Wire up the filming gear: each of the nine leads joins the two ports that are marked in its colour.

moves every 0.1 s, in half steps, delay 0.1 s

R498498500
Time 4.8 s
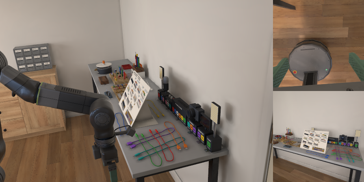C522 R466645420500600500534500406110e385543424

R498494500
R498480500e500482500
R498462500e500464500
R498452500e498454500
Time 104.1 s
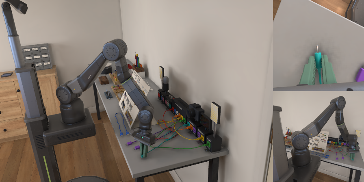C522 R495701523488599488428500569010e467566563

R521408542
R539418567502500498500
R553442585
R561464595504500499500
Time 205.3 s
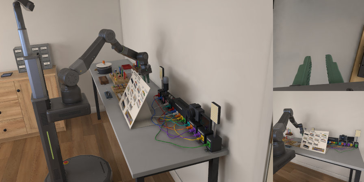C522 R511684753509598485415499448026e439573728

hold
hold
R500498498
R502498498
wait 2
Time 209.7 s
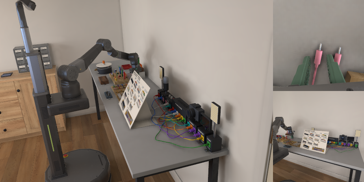C522 R489702824507599488413500450029e424599778

R500506498
hold
hold
R497498497500500500471
hold
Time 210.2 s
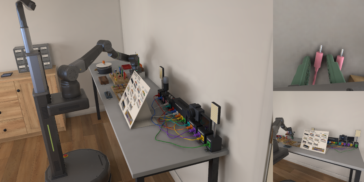C522 R489705825507599488413500450029e424601778

hold
hold
hold
hold
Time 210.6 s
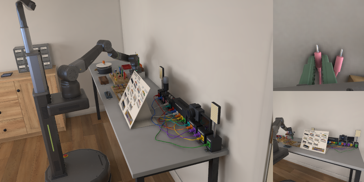C522 R488705824507599488413500450011e424601778

hold
hold
R502472491
R506448480
R515440444
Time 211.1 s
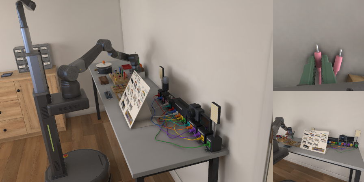C522 R489701824507599488413500450011e424600778

R525452405
R530462383498500498500
R531472377
R531480375
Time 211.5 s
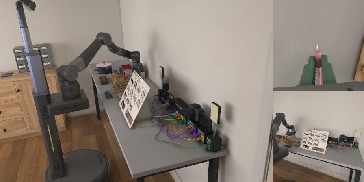C522 R494692803508599487413500450011e426585768

R530484373498500498500
R530488373496500499500
R530488373
R530490373
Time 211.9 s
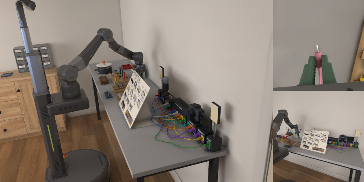C522 R501689776508599486413500450011e431574755

R530492373
R531496375498500498500
R531496375
R531496375
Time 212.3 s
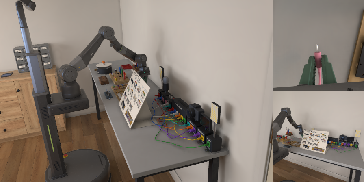C522 R508688749508598485413500450011e437569741

R531498375500496500500
R531500377502484500500
R531500379502472500500
R531500385500458500500
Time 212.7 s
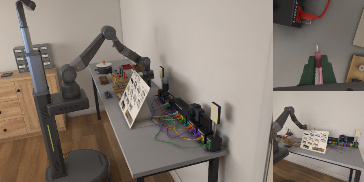C522 R515688722509599487418500443011e442567726

R530502391500446500500
R529504398500440500500
R529504404500438502500
R527504408500434502500
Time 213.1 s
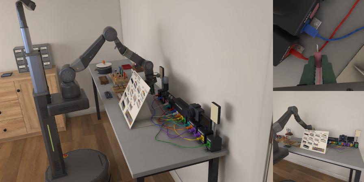C522 R521689699513599492446500416010e446567711

R528506412500432500500
R527508415500432500500
R526510421498432500500
R525514433498438500500
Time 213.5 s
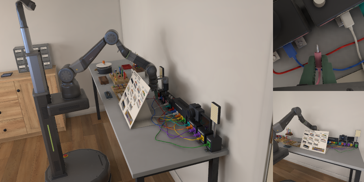C522 R528691680514599500493501400010e451571698

R523516452498446500500
R515520474500466500500
R509522494500484500500
R504514501
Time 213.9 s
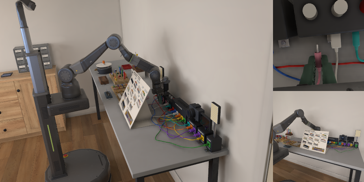C522 R532696671513599504526500403011e455578690

hold
hold
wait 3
R497498505
hold
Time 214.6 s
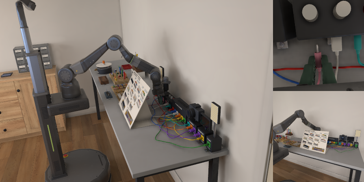C522 R533697671513599504527500404011e456580690

hold
hold
R502498502
R507496503
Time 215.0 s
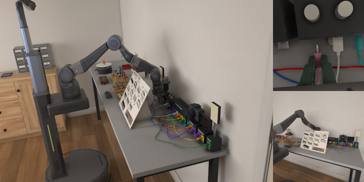C522 R533697672513599504527500404011e456580690

R507496505
R507496505
R507498505
R509498504
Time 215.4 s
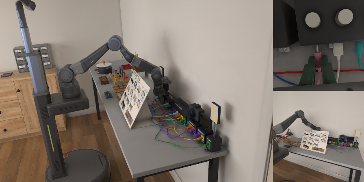C522 R535697673513599504527500404011e457581690

R511498504
R511498504
hold
hold
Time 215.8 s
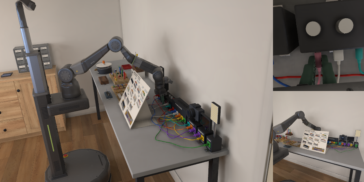C522 R537697673513599504527500404011e458583691

R502496502
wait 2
R509496504
R515496505
R518496506
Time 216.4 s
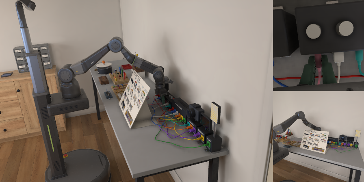C522 R538697673512599504527500404010e458584691

R520496506
R524496507
R524496507
R524496507
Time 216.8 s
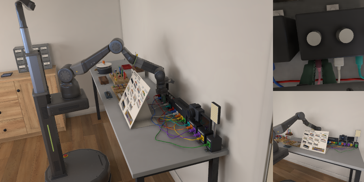C522 R539697674511599504527501404011e459586691

hold
hold
hold
R509496502
R498498500
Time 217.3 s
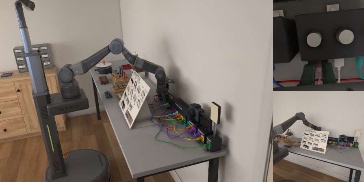C522 R539697674510599504527501404011e460587691

R494498499
hold
hold
R496496501500500500510
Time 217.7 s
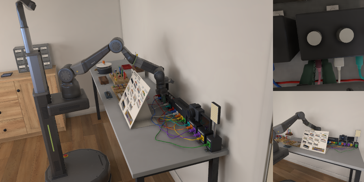C522 R539697674513599504527500404010e459585691

hold
hold
hold
hold
hold
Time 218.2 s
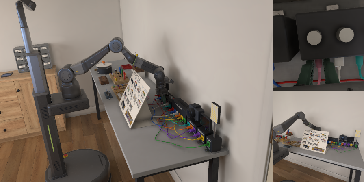C522 R539697674513599504527500404020e458584691

R498494500
R494476501500498500500
R482456504500494498500
R454462526502478500500
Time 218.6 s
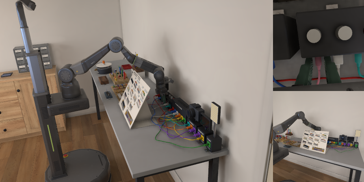C522 R539695673513599504527500404020e458583691

R427482552502462500500
R425496579500454502500
R435498598500454502500
R445500608500452502500
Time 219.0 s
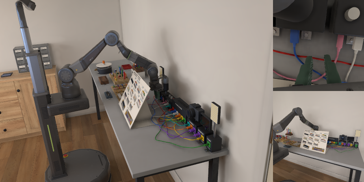C522 R526690683512599508549501413020e451571695

R452498610500452502500
R458496611500452502500
R461496613500452502500
R459496613500452502500
